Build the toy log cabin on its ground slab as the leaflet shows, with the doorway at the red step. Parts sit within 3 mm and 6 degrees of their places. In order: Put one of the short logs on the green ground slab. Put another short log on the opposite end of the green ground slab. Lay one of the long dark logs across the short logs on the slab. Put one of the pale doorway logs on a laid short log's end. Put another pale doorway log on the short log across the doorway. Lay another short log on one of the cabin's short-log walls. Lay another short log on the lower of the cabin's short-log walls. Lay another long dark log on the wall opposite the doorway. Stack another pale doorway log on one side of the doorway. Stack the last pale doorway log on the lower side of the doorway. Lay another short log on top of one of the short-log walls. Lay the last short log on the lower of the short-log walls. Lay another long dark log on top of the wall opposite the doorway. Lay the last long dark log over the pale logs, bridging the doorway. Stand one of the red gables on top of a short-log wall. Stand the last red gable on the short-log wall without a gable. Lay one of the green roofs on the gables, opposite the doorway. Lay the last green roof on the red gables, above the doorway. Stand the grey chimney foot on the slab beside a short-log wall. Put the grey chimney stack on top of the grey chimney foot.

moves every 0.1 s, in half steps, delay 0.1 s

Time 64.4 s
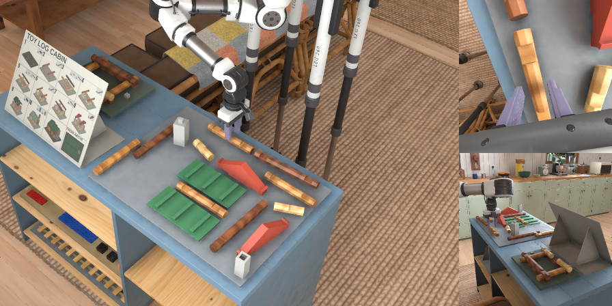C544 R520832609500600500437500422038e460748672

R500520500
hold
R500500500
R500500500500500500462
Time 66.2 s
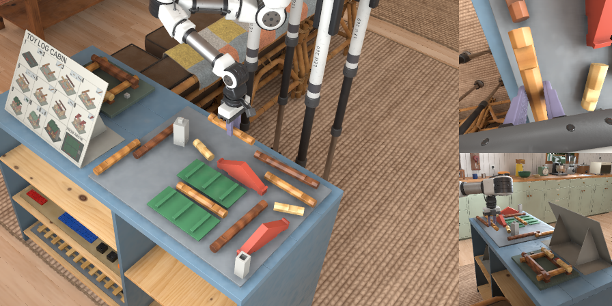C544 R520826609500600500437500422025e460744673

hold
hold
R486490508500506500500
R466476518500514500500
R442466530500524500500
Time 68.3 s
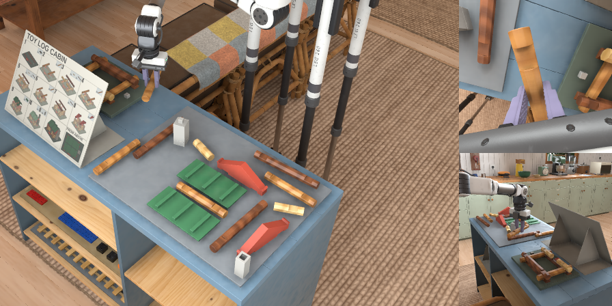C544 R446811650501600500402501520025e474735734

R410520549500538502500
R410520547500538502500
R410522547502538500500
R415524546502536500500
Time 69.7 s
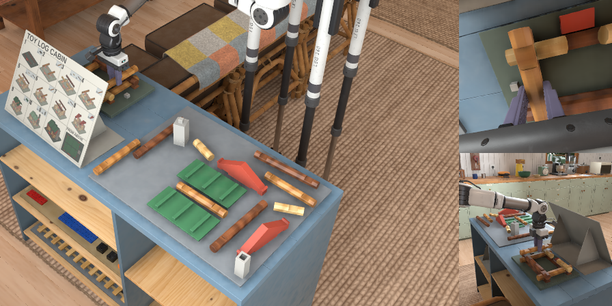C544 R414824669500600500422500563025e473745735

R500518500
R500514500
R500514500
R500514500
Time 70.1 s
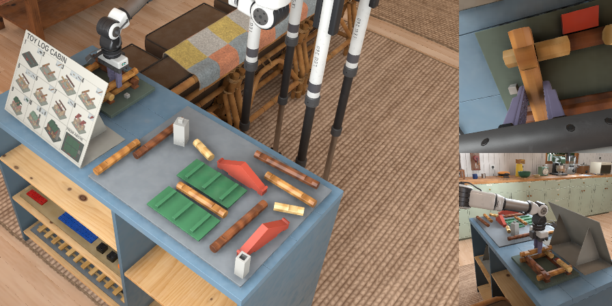C544 R414827669500600500422500563025e472746734

hold
R500504500
R500504500502502498500
hold
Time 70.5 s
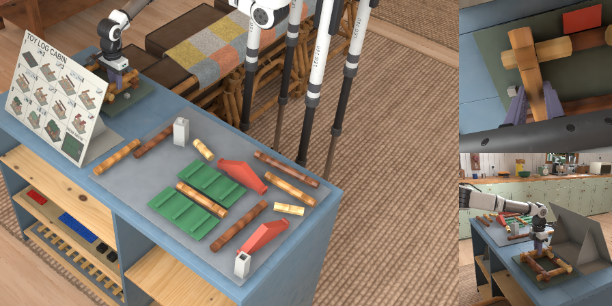C544 R413828669499600499422500563025e472747734

hold
R500504500500500498512
hold
hold
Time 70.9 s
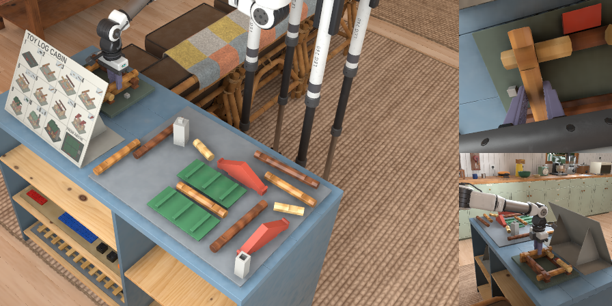C544 R413828669500600500422500563027e472747734

hold
R502496500
R502478500e503494505
R502458498e505482505
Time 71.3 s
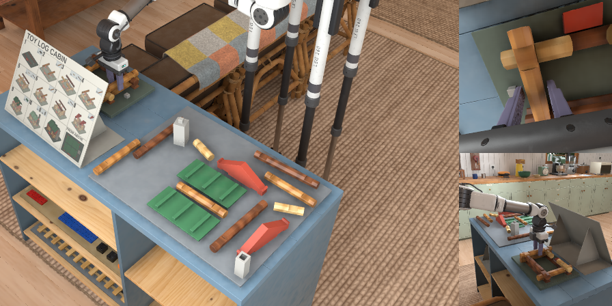C544 R414828669500600500422500563037e472747734

R509444494500496500500e507472505
R521444483500492500503e508468503
R547456466500486500500e506470501
R570472449500480500500e502480498
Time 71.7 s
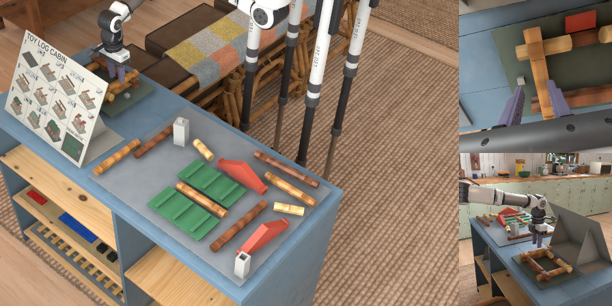C544 R417817666500600500420500560037e473743735

R586482440500476500500
R591486435500474500500
R591486433500472500500
R591486433500472500500
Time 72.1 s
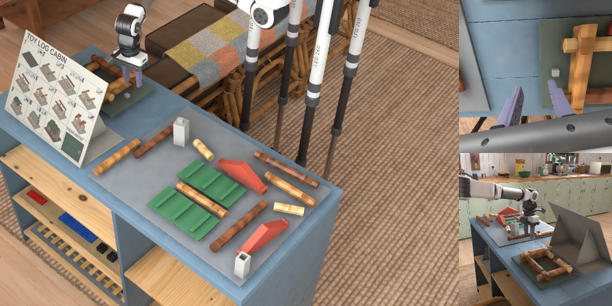C544 R434814653500600500411500546040e473738734

R593486433500472500500
R593486433500474498500
R593484433500474498500
R591484433500474498500
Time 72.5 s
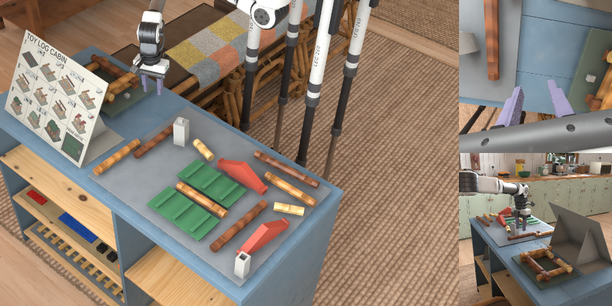C544 R453811639500600501404500528040e470735727

R591484433498472500500
R591486433498472500500
R591486433500472500500
R591486433500474498500
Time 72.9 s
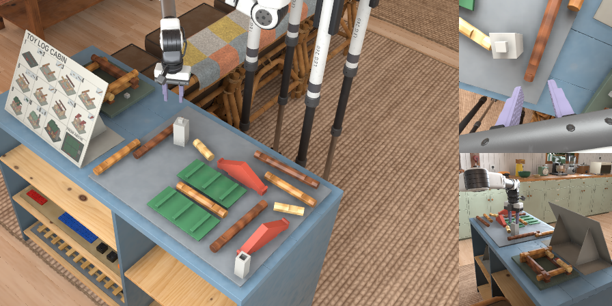C544 R471808624499600500400499508040e466733715

R593490433500474498500
R593496435500474500500
R593504433500472500500
R591508433498472500500
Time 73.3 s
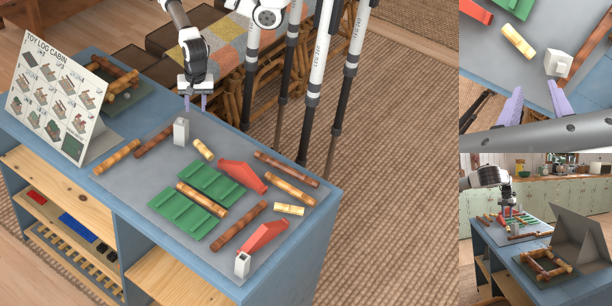C544 R490806610499600501401499489040e462731697

R591512433498472498500
R591512433500474498500e507518390
R591512433500474500500e516518387
R591510433500474500500
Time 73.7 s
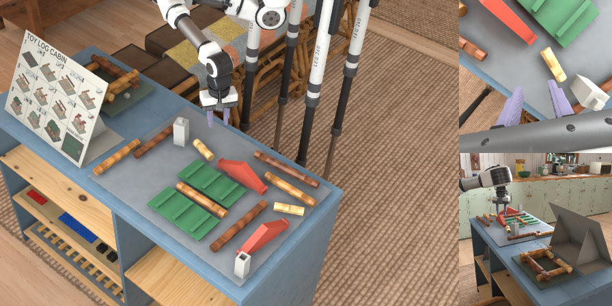C544 R509808596500600500405500470040e462733674

R591510433500472500500
R591510433498472500500
R591512433498474500500
R591512433500474500500
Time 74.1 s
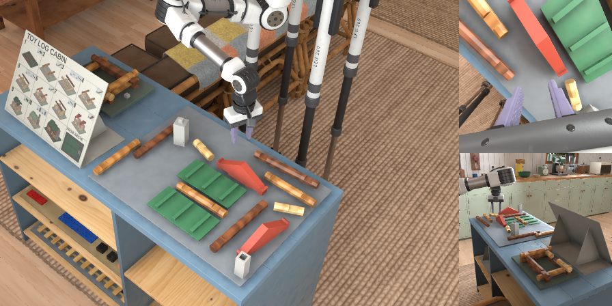C544 R528811581500600500412500452040e468736651

R591512433500474500500
R591512433498472500500
R591516435498472500500
R588522436498474498500
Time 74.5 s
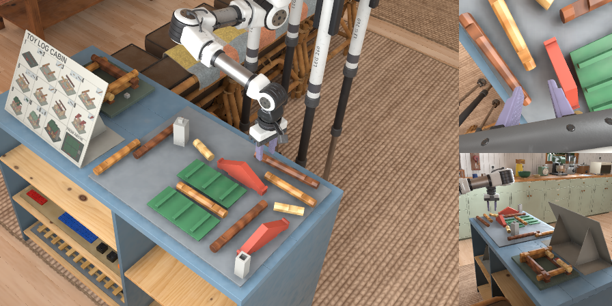C544 R547813567499600500423500436040e480739630

R581542441500478498500
R570558449498480500500
R551560462498484500500
R533546475498490500500
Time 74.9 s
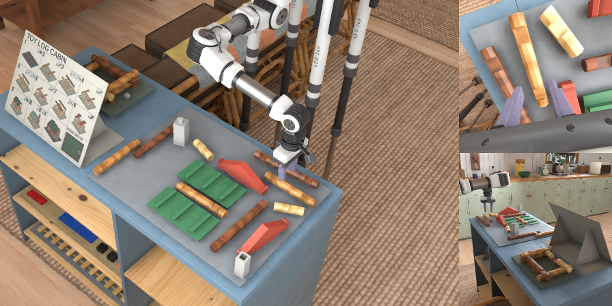C544 R563822555500600500435500424040e495746615

R515526486
hold
hold
hold
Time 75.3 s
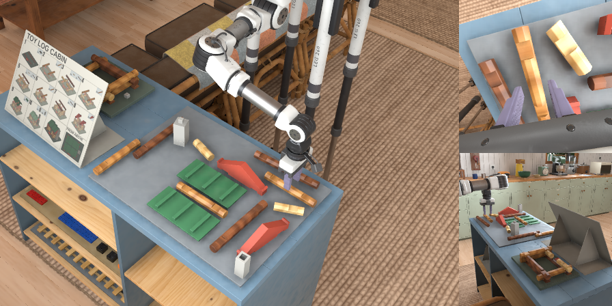C544 R566827553500600500437500423040e500750611

hold
R502524500
R506546503
R504550503
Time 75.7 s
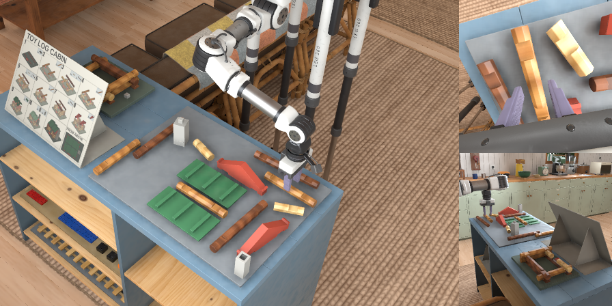C544 R566830553500600500437500423040e500751611

R502538500
R500520500
R500508500
hold
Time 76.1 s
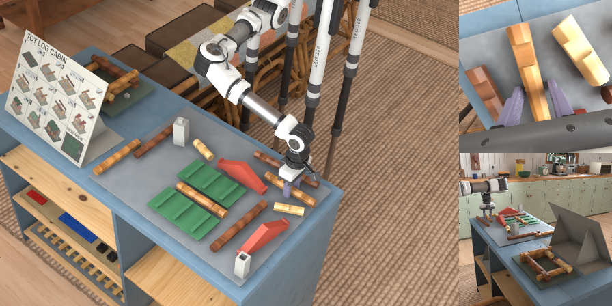C544 R566836553500600500437500423040e501755610

R500500500500500500460
hold
hold
hold
hold
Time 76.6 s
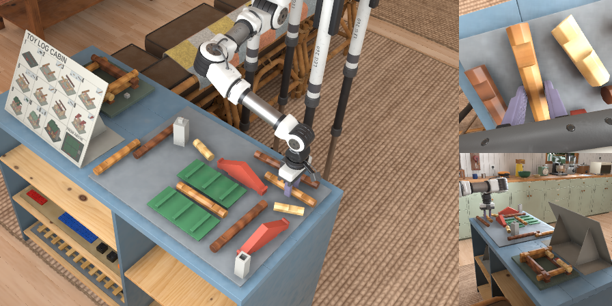C544 R566836553500600500437500423025e501755610

hold
R500498500
R500488500
R500476500
R498460500
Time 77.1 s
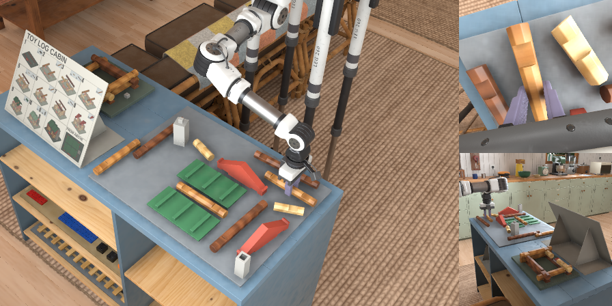C544 R566835553500600500437500423025e501755611

R498450500
R500454500
R500470500
R500486500
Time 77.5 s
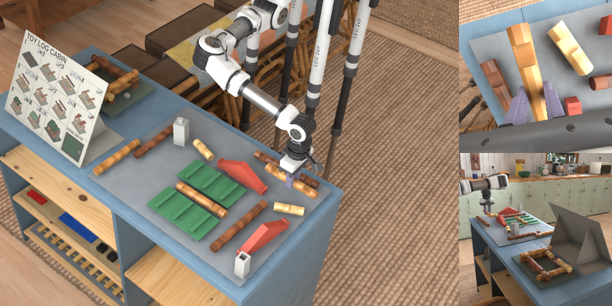C544 R566826553500600500437500423025e500750611

hold
hold
hold
R484492511500504500500
R463484528500508500500
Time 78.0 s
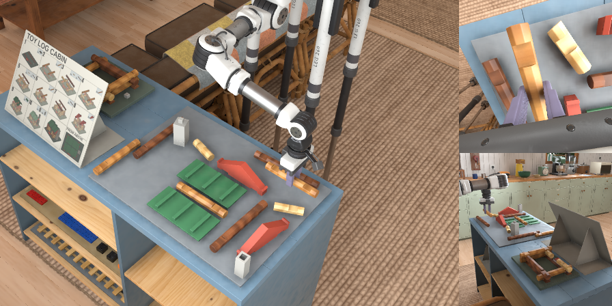C544 R566825553500600500437500423025e500749611

R437472546500514500500
R421464557500518500500
R414460564502522500500
R411462566502522500500
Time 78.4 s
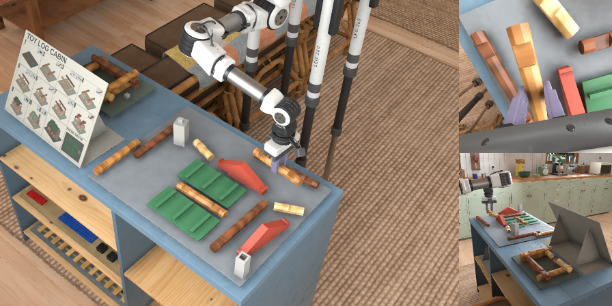C544 R553819563500600499429499430025e489744620

R409466567502522500500
R407470567500522500500e432482596
R407476569500522500500e437484603
R407482569502522500500
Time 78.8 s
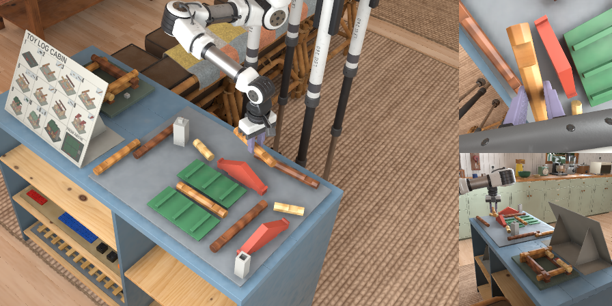C544 R534813577500600499419500442025e474738639

R407486569502522500500
R406486571502522500500
R406486571500524500500
R407486569500524500500
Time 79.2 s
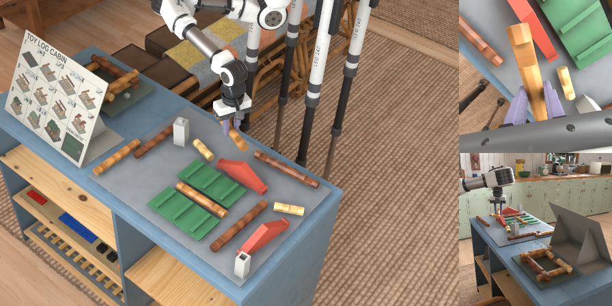C544 R515810592500600500410500456025e464735662

R407488569500522500500
R407488569502522500500
R409486569502522500500
R407486569500522500500
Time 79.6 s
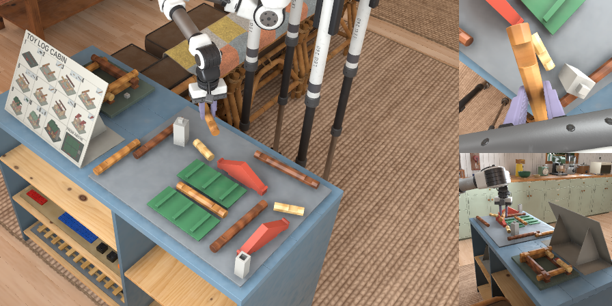C544 R496807607500600500404500471025e461733687

R406490571500522500500
R406494571500524500500
R407498569502524500500
R407502569502522500500
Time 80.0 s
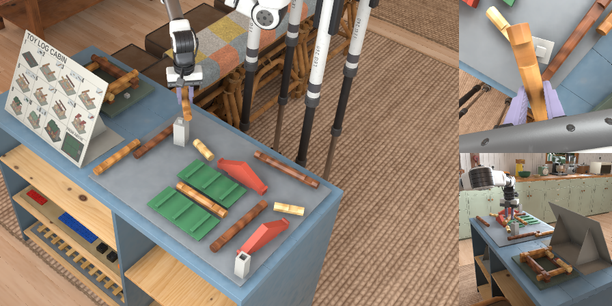C544 R477805622501600499401501487025e464732709

R407508569502522500500
R407512569500522502500
R407514569500524502500
R407514569500522500500
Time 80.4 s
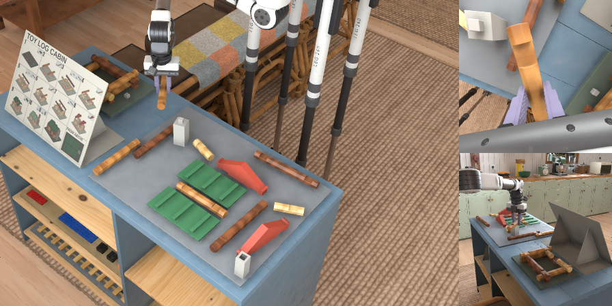C544 R458807637500600500400500503025e469733724

R407514569500522500500
R407516569500522502500
R409516569502524502500
R409514569502524500500
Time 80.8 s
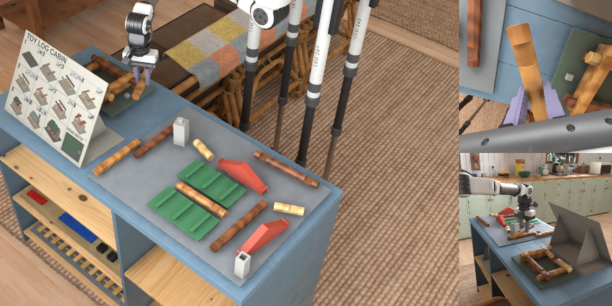C544 R439810652500600500402500519025e474736733

R407514569500522500500
R407514569500522500500
R407514569500522502500
R407514569500522502500
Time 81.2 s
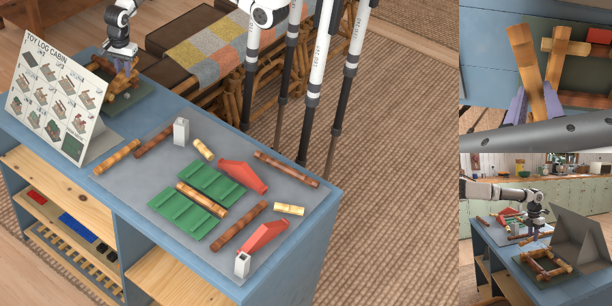C544 R420813667501600500406501535025e475739737

R407516569500522500500
R407516569502524500500
R407514567502524502500
R409514567502522502500
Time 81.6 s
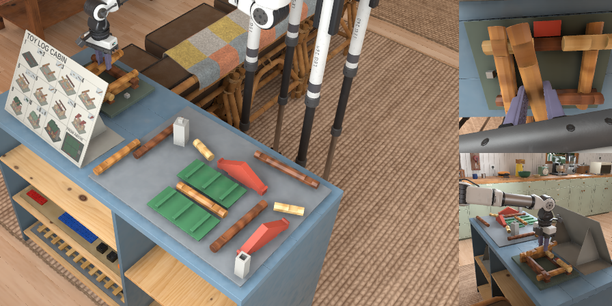C544 R401816682501600500413501550025e473744735

R412516564500520502500
R419520557500518500500
R442528539502514500500
R468534521502508502500
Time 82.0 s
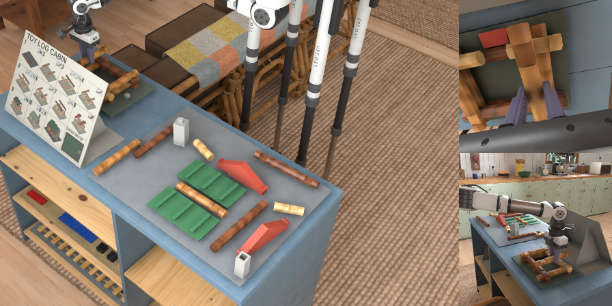C544 R384819695501600499421501562025e468749728

R486524508
hold
hold
hold
hold
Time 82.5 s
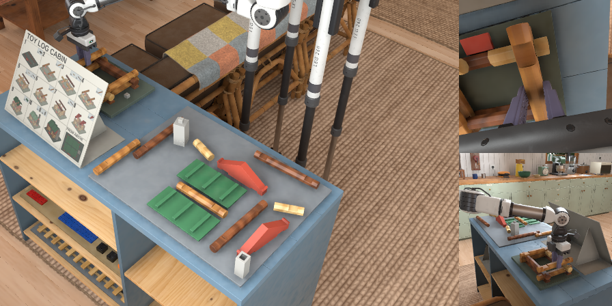C544 R381823697500600500423500563025e467753725

R500508498
R500516498
R500518498
R500514500
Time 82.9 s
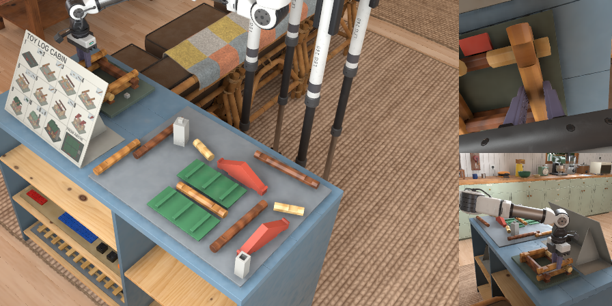C544 R381825697500600500423500563025e467754725

R500514500
R500514500
hold
R500504500
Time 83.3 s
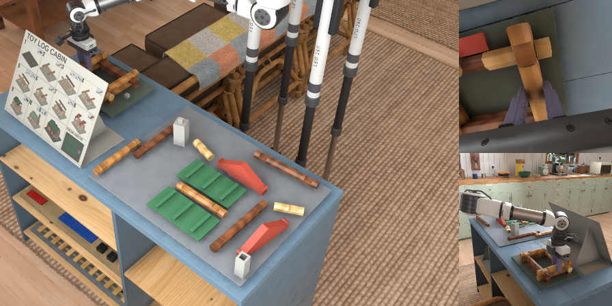C544 R381827697500600500423500563025e466755724

hold
hold
R500504500500500500512
hold
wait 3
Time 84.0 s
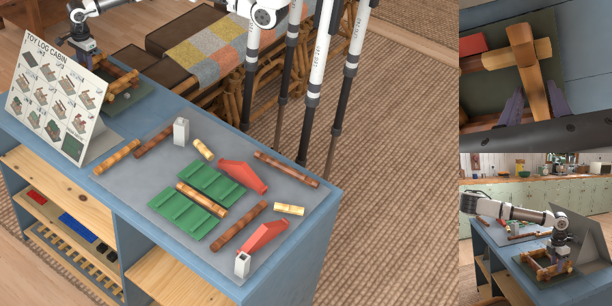C544 R381828697500600500423500563037e466755724

hold
R500488500
R500466500
R503448494
R511444484
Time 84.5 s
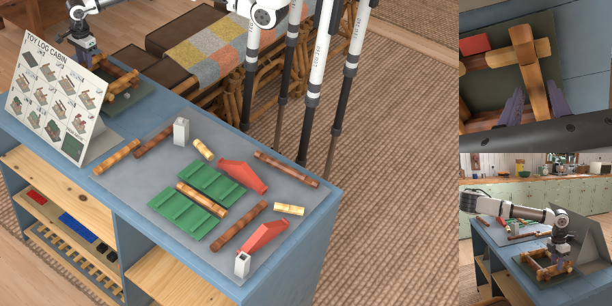C544 R381824697500600500423500563037e467754725

R531456465500500500503
R554476445
R575492432
R586498428e519484532
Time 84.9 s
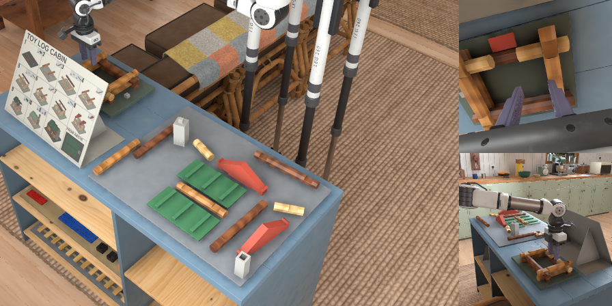C544 R389816688499600500423499563040e469747728

R595500431500498498500e517490529
R600502436e518488527
R602500439e516484523
R604500441e513482517
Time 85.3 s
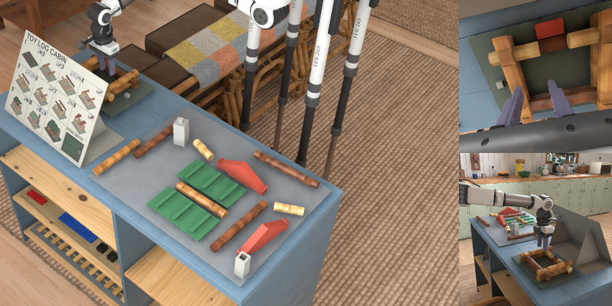C544 R411817672499600501422499563040e474743736

R604502441e509480508
R602506439e504484501
R599510434e495492491
R596512429e487498480
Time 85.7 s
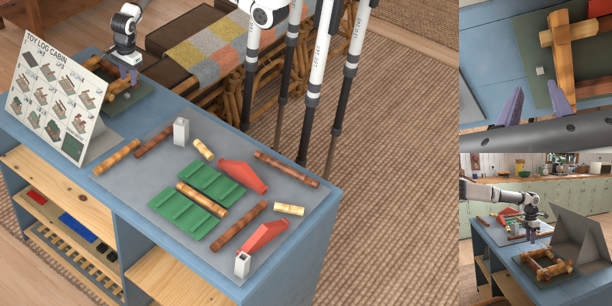C544 R429818661499600500422499563040e475740737

R590514424
R584516417500498498500
R571516409
R558516399
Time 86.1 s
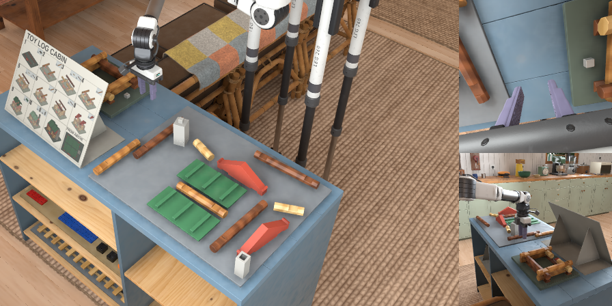C544 R447821644500600500422500562040e471740730

R543514392
R528514387
R512514384
R498512384
